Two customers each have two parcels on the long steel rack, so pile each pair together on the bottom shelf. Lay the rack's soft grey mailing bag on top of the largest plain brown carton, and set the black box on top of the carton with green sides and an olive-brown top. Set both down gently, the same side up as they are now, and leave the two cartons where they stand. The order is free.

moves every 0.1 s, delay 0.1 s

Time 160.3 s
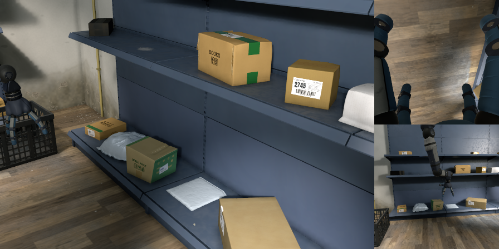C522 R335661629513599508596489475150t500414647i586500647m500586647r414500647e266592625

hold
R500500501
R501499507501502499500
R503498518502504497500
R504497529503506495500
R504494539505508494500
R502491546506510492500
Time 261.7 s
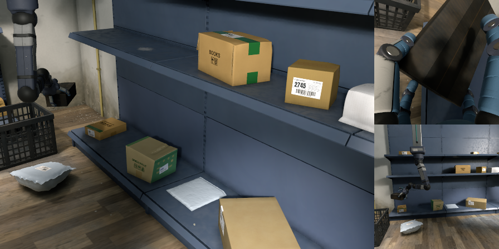C522 R309680806496567574600499506114t500447654i586500646m500578648r435503646e317642693

R501508500e500509499
R500505500e501504500
hold
hold
hold
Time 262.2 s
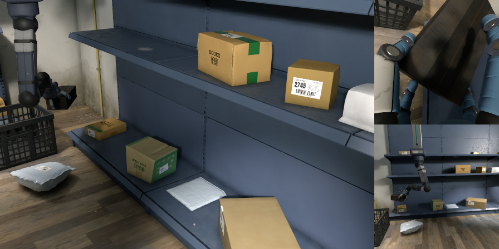C522 R309684806496567574600499506114t500447654i586500646m500578648r435503646e317647693

B500498500
B499492500
B499483500
B498473500
B498464500
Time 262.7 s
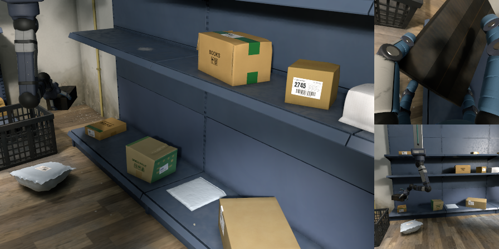C522 R311684803496567574600499506114t500447654i586500646m500578648r435503646e319647690

B497455500
B496448500
B496443500
B496439500
B496435500
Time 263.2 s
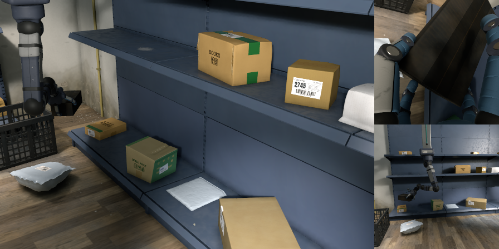C522 R325684778496567574600499506114t500447654i586500646m500578648r435503646e332647668

B495433500
B495433500
B495434500
B496436500
B496439500
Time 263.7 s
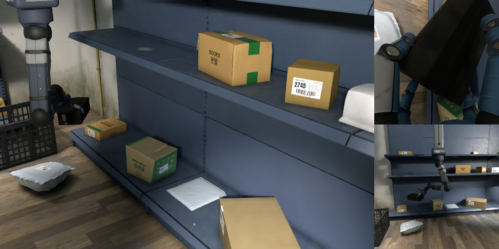C522 R344684746496567574600499506114t500447654i586500646m500578648r435503646e350647637

B496444500
B497450500
B497458500
B498466500
B498474500
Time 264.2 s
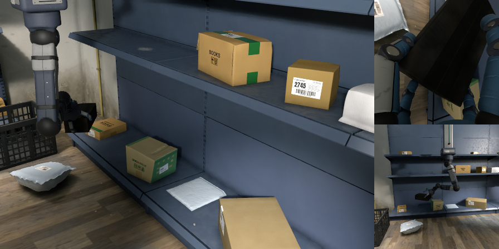C522 R359684722496567574600499506114t500447654i586500646m500578648r435503646e365647611

B499483500
hold
hold
hold
hold
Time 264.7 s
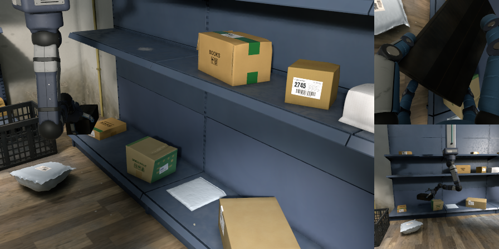C522 R361684718496567574600499506114t500447654i586500646m500578648r435503646e369647604

hold
hold
hold
R521500509501507501500
R542502515502514502500
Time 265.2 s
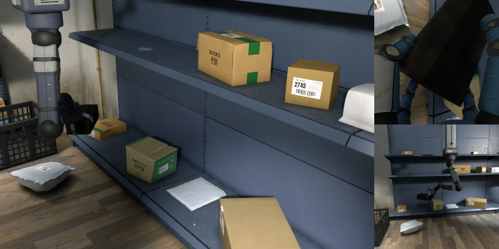C522 R362684718497567574600500505114t500447654i586500646m500577648r435503646e369647605

R551503518502517503500
R551504515502516503500
R551506510502516502500
R551508506502516502500
R552510503502515502500
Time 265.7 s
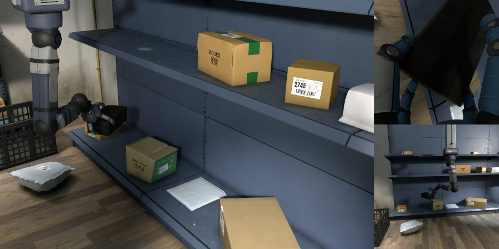C522 R390688726516567573597505475114t500447654i586500646m500578648r435503646e361650615

R552511500502514501500
R551512497502514501500
R550513494502514501500
R549514490502514501500
R547515488502513501500
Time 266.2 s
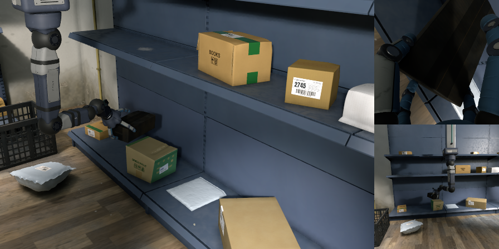C522 R419695724532566568586510450114t500447654i586500646m500578648r435503646e362652626

R543516487501512501500
R537518489501511500500
R523520493501507500500
R508521497
R500519500
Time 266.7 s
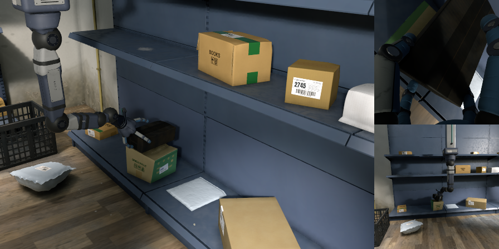C522 R438706719541567562575513436114t500448654i586500646m499578648r435503646e367652633

R499516500
R500512500
R500508500
R500503500
hold
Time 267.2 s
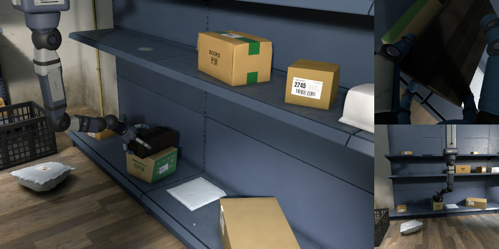C522 R438713719541567562576513436114t500448654i586500646m499578648r435503646e368652634

hold
R500501500499500499500t500526497i502500499m502475504r508497501
Rt500501500i509500496m501492503r492497501
Rt500469492i519500489m501516494r470497494
R499501500t500450481i524500485m501532485r458498487
Rt500449476i520500486m500534481r461499482
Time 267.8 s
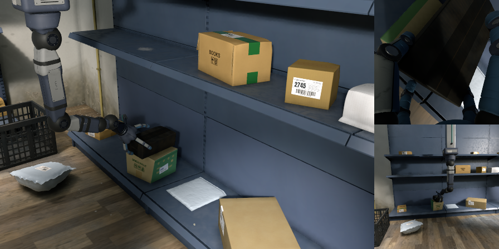C522 R438713719542567562576513436124t500440653i594500642m500580647r425501647e368652634

Rt500467480r477500486
Rt500485488
Rt500495495
Rt500499498
hold
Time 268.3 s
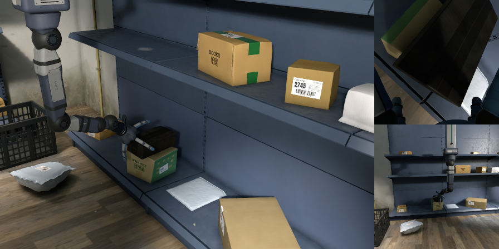C522 R438714719542567562576512436150t500387627i614500629m500614629r387500629e368652634

R496494494
R490487485
R486483481
R487479482
R490473484
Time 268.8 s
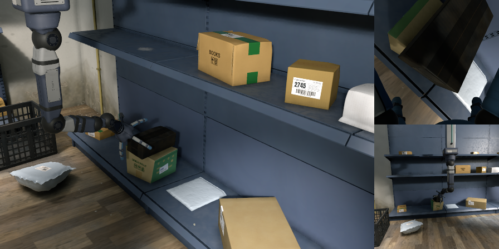C522 R434709714542567562576512436150t500387627i614500629m500614629r387500629e362652629

R491468486
R490467486
R490468486
R494479491
hold
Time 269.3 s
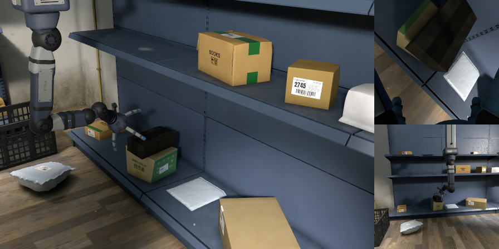C522 R428692705542567562576512436150t500387627i614500629m500614629r387500629e353650623

R501499501
hold
hold
hold
R500500500t500500501
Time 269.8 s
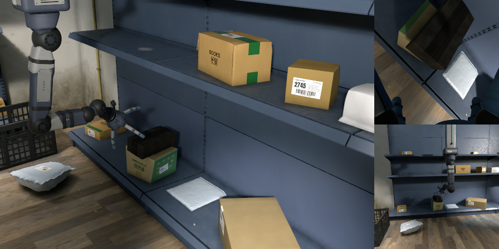C522 R428690705542567562576512436150t500387627i614500629m500614629r387500629e352650623

Rt500505505m500495504
Rt500515512i501500500m500485511r499500500
Rt500522516m500477515r500500501
Rt500521514i500500501m500477514
Rr500500501
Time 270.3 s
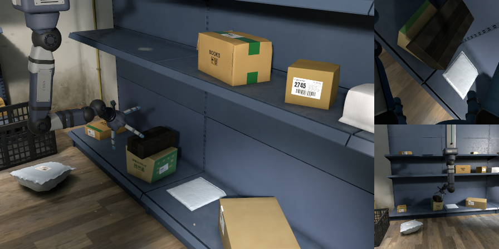C522 R428690705542567562576512436150t500405641i615500628m500597641r386500629e352650623

hold
hold
hold
R485504502497493499500r498500498
R469508503494487498500
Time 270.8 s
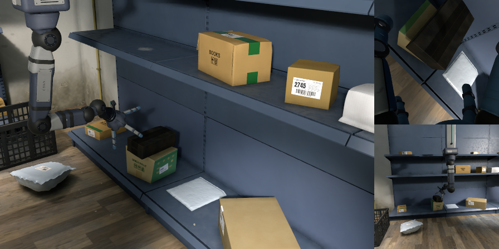C522 R427690705541567562577511437150t500414647i615500629m500586647r387500631e352650623

R462510503492485498500
R462510503492484498500
R465510503493484498500
R466511501493484498500
R466512499493484497500
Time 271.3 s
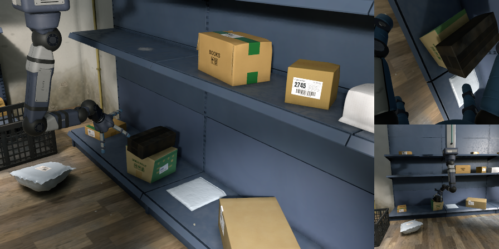C522 R407696706526574562592500461150t500414647i615500629m500586647r387500631e350649617

R466512498493484497500
R467513497493484497500
R469513497493484497500
R470514496493484497500
R472515495494484498500
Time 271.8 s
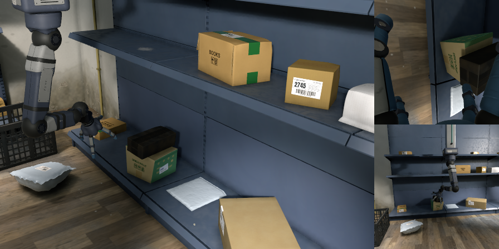C522 R389703704513581557599490491150t500414647i615500629m500586647r387500631e352648609

R473515493494484497500
R474516492494484497500
R476517491494484497500
R478517491494484497500
R479517490494484497500
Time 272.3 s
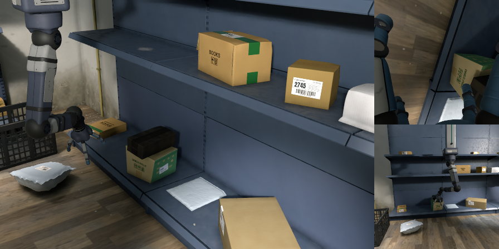C522 R375712700502587550596485523150t500414647i615500629m500586647r387500631e357647605

R480517489495484497500
R482518488495483497500
R484518487495483497500
R485518487495484497500
R486518486495484496500
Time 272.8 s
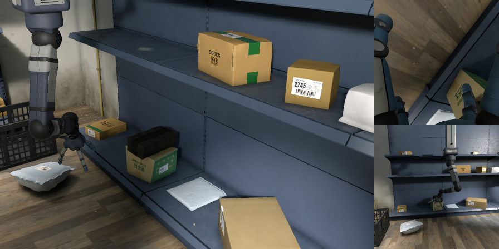C522 R364722693493591540583483553150t500414647i615500629m500586647r387500631e361647604

R487516485495484496500
R487514484495484497500
R487513482495484497500
R488512481495483497500
R489511480495483497500
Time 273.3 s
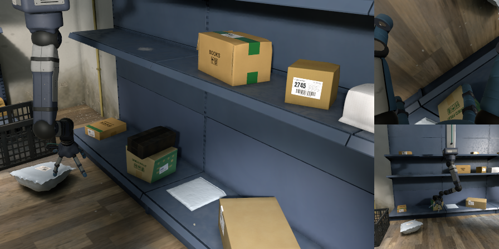C522 R357730683489595528561484578150t500414647i615500629m500586647r387500631e365647603

R490510480496484496500
R492510479496484496500
R493510478495483497500
R494509478495483497500
R495509479496484497500
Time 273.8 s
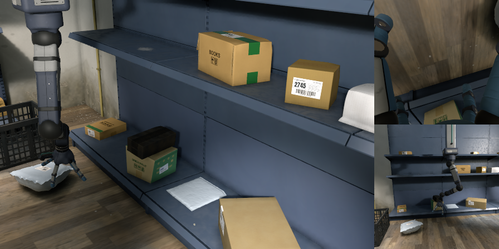C522 R353736671489598517532488594150t500414647i615500629m500586647r387500631e370646602

R497509479496484497500
R499508479496483496500
R500507479496483496500
R501507479496484497500
R502507479496484497500
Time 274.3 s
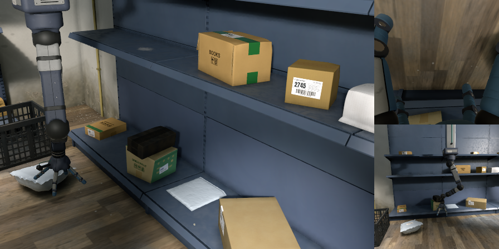C522 R352741659492599506500494600150t500414647i615500629m500586647r387500631e377645601

R503507480496483497500
R505507481496483497500
R507506481496484496500
R508506481496484496500
R509506482496483496500
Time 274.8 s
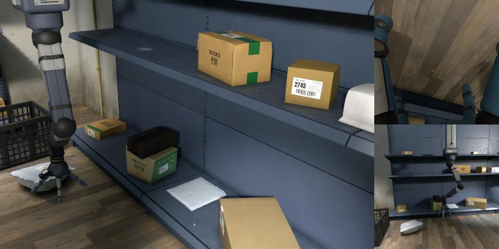C522 R355744648498600497468502595150t500414647i615500629m500586647r387500631e383645601

R510505483496483497500
R511504483496484497500
R512504483496484496500
R513504485496483496500
R513504486496484496500
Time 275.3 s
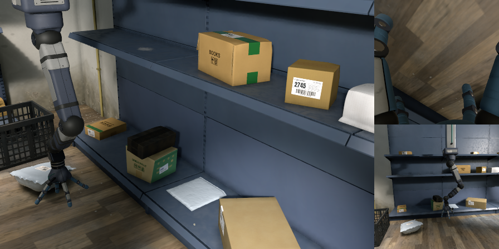C522 R361747638507599491440512579150t500414647i615500629m500586647r387500631e390644603

R512504486496485497500
R508503491497491498500
R502501497499497499500
hold
hold
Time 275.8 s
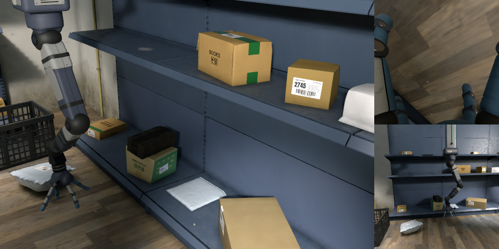C522 R366748634513598488428518567150t500414647i615500629m500586647r387500631e395643607

B500501500
B500504500
B500509500
B500515500
B500522500
